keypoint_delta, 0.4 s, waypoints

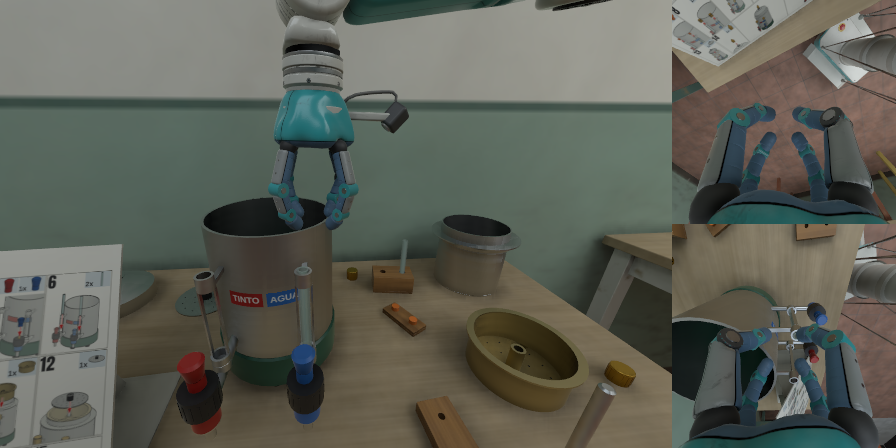R -26 93 281, -2 100 -2, -64 -3 -77, 41, tips 0 -27 123, 27 0 124, 0 27 123, -27 0 123. L -445 65 -34, 1 100 0, 91 -1 42, 30, tips 0 22 123, 22 0 123, 0 -22 123, -22 0 123. Base. Camera 396, 0 35 93, 100 0 0

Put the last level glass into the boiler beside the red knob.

R575505621504500506499501498t500500500i500500500m500501500r500500500 L500500500504500502496500499t500500500i500500500r500500500 B500500500
